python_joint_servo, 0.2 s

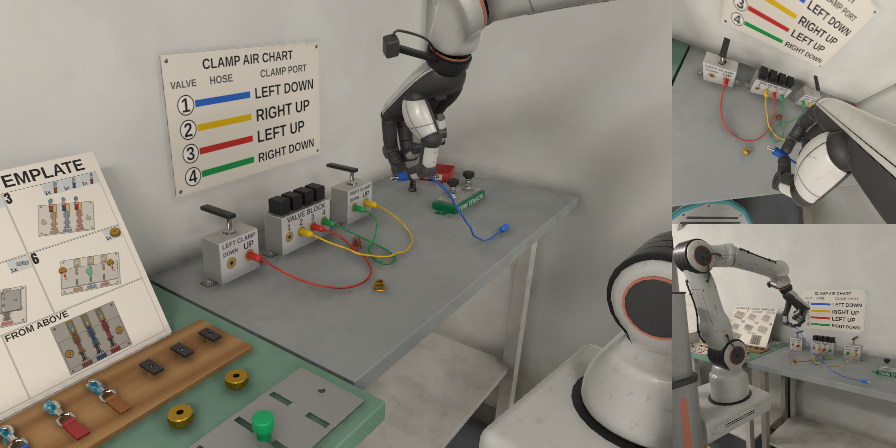R joints -3 -23 122 -30 66 8, 457 7 204, -16 5 -99, 93 -32 -17, 0, tips 24 54 153, 26 80 155, 9 64 89, -14 60 80, -31 59 72. Torso joints 430. Base. Camera -99 674 479, 69 -62 -38, -67 -74 0
arm.servo_j([-0.052, -0.403, 2.133, -0.525, 1.149, 0.141])
arm.gripper.move(0.000)
arm.move_thumb(0.024, 0.054, 0.153)
arm.move_index(0.026, 0.080, 0.155)
arm.move_middle(0.009, 0.064, 0.089)
arm.move_ring(-0.014, 0.060, 0.080)
arm.move_little(-0.031, 0.059, 0.072)
torso.move(0.430)
base.move(0.000, 0.000, 0.000)

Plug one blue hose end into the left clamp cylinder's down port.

arm.servo_j([-0.241, -0.367, 2.078, -0.674, 1.267, 0.412])
arm.move_thumb(0.029, 0.079, 0.139)
arm.move_index(0.031, 0.056, 0.139)
arm.move_ring(-0.014, 0.061, 0.080)
arm.move_little(-0.030, 0.059, 0.072)
